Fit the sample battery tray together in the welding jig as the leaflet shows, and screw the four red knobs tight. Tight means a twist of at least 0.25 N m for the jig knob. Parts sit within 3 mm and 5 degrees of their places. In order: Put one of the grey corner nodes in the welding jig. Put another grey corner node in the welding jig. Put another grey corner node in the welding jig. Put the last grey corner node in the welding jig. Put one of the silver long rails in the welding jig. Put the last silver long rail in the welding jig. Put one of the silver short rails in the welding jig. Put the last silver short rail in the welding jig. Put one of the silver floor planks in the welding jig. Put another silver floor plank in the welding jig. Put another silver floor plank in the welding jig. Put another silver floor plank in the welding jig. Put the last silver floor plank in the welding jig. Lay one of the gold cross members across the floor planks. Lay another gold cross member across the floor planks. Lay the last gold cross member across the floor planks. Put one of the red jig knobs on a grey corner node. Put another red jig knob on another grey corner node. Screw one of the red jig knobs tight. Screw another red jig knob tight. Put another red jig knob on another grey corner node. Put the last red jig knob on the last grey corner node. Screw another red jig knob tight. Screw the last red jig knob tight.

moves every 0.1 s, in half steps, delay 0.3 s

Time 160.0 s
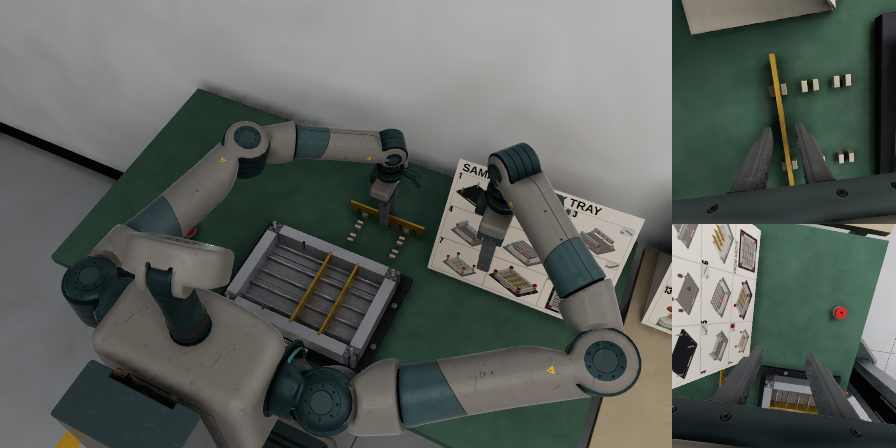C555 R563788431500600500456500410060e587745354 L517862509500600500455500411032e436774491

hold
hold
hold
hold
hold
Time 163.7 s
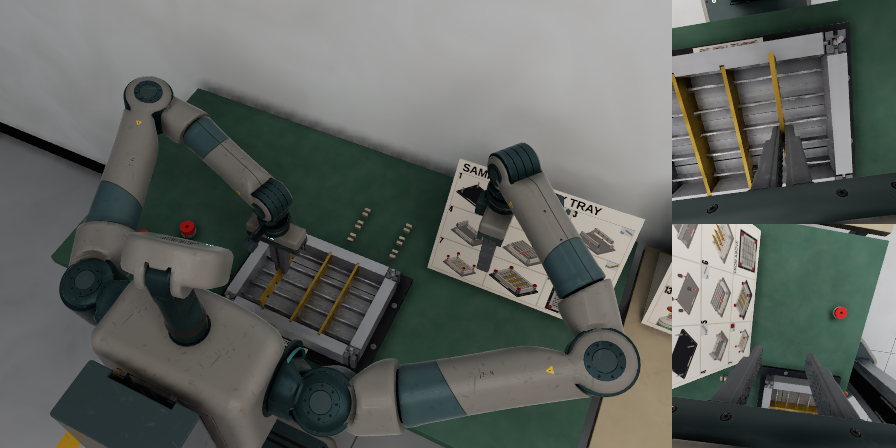C555 R563788431500600500456500410060e587745354 L452846460499600499411500545005e386756508

L501504504502500499500
L500504502505500497500
L498506500
L497508497
L497510497
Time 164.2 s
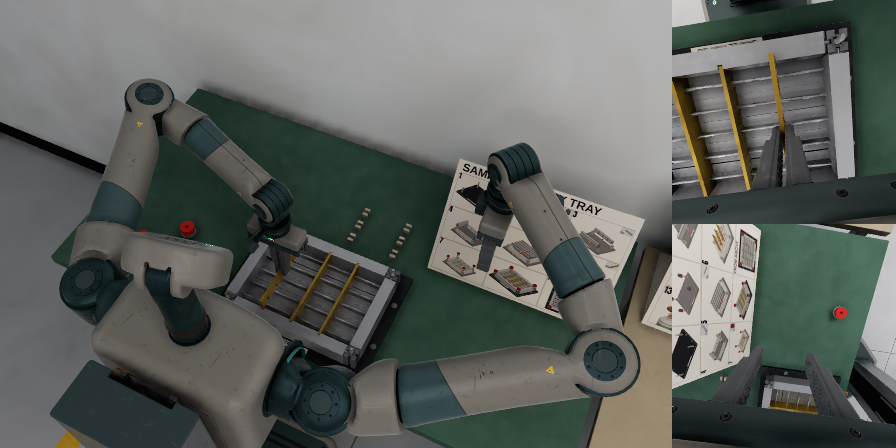C555 R563788431500600500456500410060e587745354 L452848460499600498411500545005e386758509

L497512497
L499514498
L499514498
L498512500
L498512500
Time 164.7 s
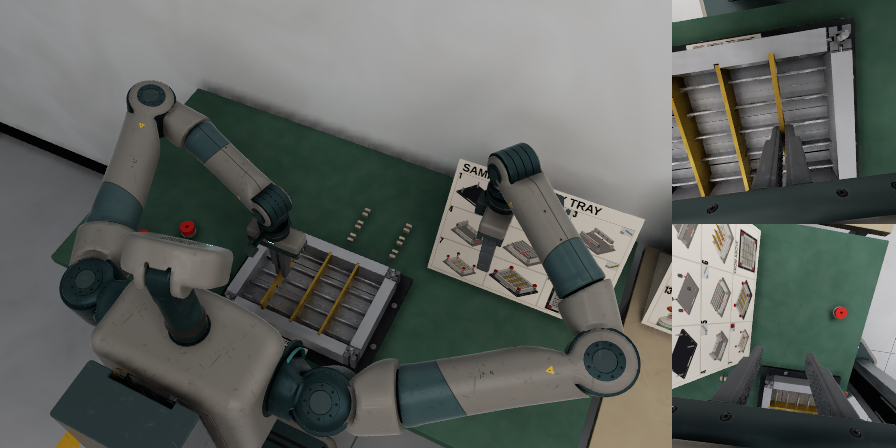C555 R562788431500600500456500410060e587745354 L452850460500600500411500545005e386759509

L498512500
L498514500
L499512498
L497512497e504508499
L497512497e504506499
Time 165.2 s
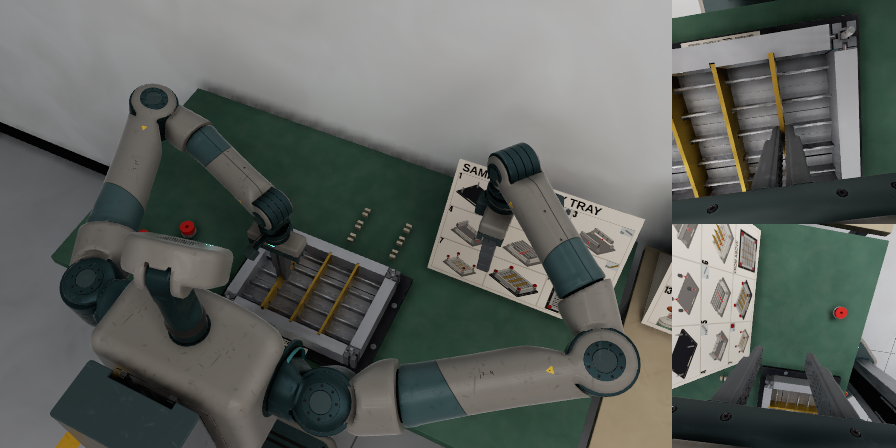C555 R562788431500600500456500410060e587745354 L452853460500600500411500545005e387762509

L498510500
hold
hold
L498502500
hold
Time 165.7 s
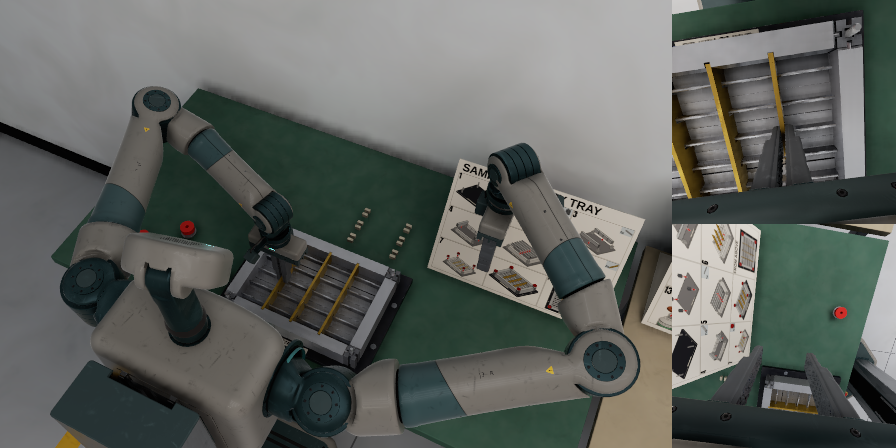C555 R563788431500600500456500410060e587745354 L452856460500600500411500545005e387763509

hold
R516516492500494500503 L498500500500500500517
R539538485500488500500 L498496500
R568566476500480500500 L496488499
R588584470500476500500 L499478498
R597596466500472498500e508550444 L497456497
R601598465500472498500 L495436503500498500500
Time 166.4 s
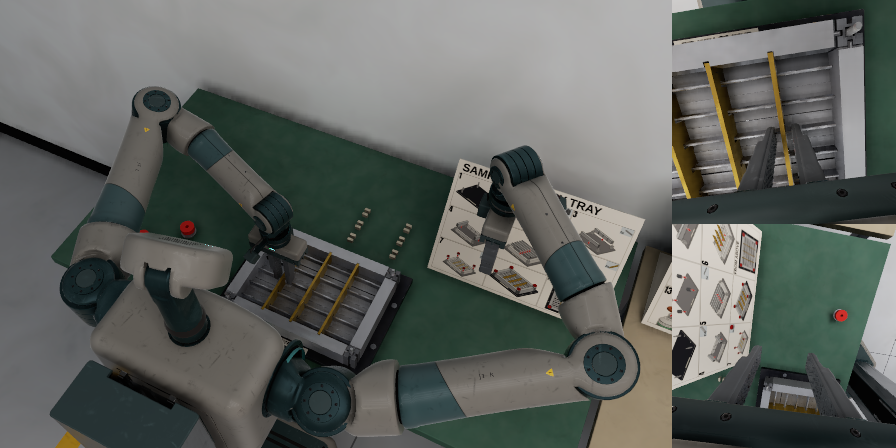C555 R565791431500600500458500409063e588747352 L452856460500600500411500545022e388764509

R601598465500470498500 L483420529500492500500
R599598465500470498500 L467420558500482500500
R599600465500470498500 L453440591500474500500e394460496
R601600465500470498500 L442468611500468500500e384482494
R601598465500470498500 L437490622500464500500e389500491
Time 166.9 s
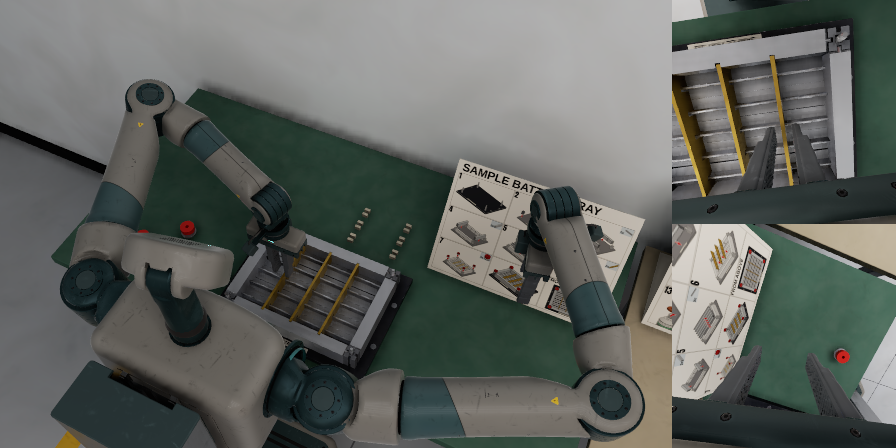C555 R585811424499600500477500403063e589758340 L452847461500600500410500544022e385757509

R603598466500470498500 L436498624500462500540e396508489
R601598465500472498500 L436500624500462500540
R599596467500472498500 L436500624500462500533
R585582472501476496500 L436500626502462500500
R567562479501480496500 L436504624502464500500
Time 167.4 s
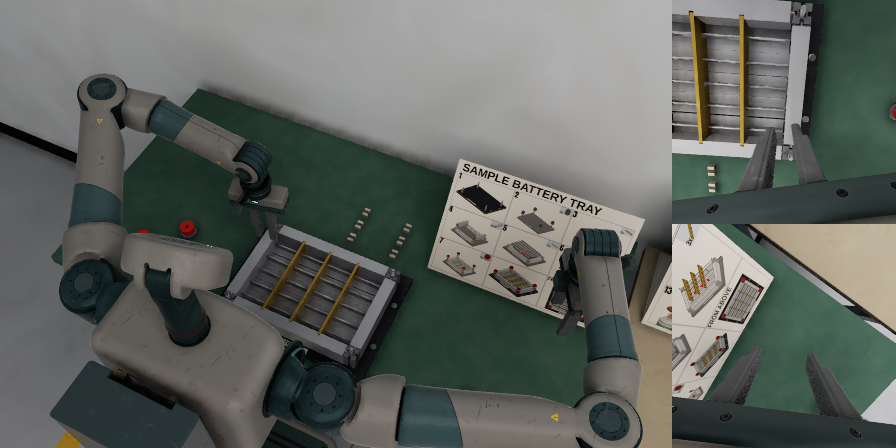C555 R607832417499600499499499400063e589765334 L441839484500600500402500522030e361753507

R538536489 L437516620502464500500
L442534609502468500500e469520492
R502502499e499498504 L458550580502476500500
Re501496506 L474556547502486500500
L489542518
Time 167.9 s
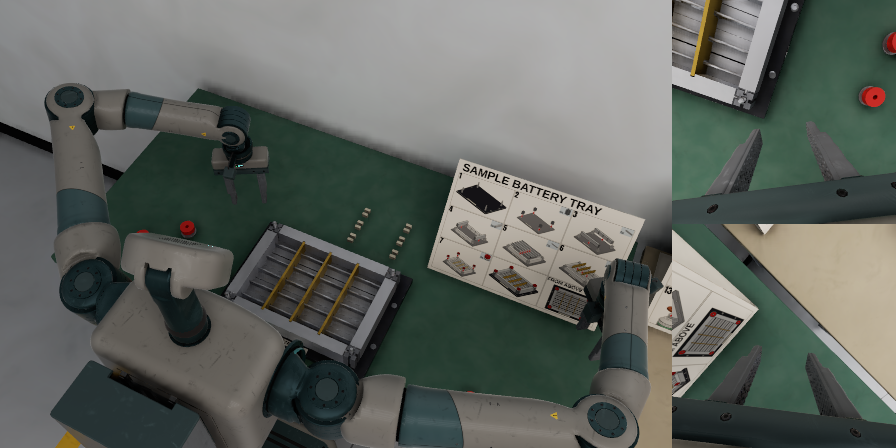C555 R624849411499600499516499401063e589770334 L428840511500600499400500495063e344756504

L497522505
hold
hold
hold
hold
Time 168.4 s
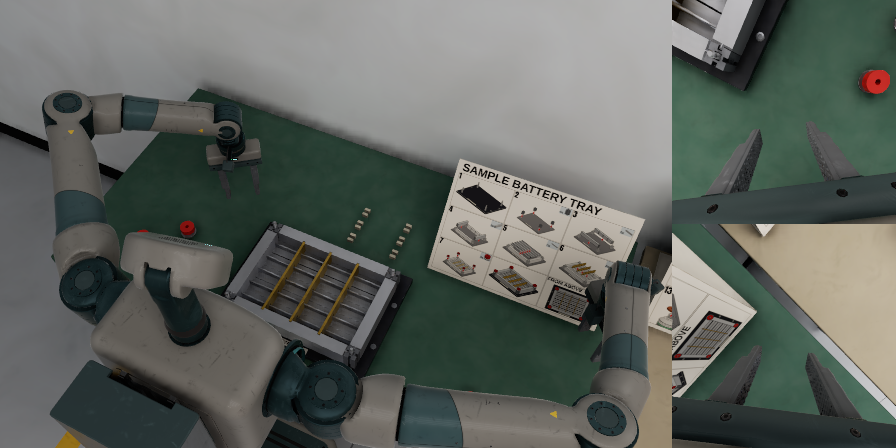C555 R625850411500600500516500401063e589769334 L423850522500600500401500484063e342760504

hold
R496494501
hold
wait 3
B498502500
B492508500
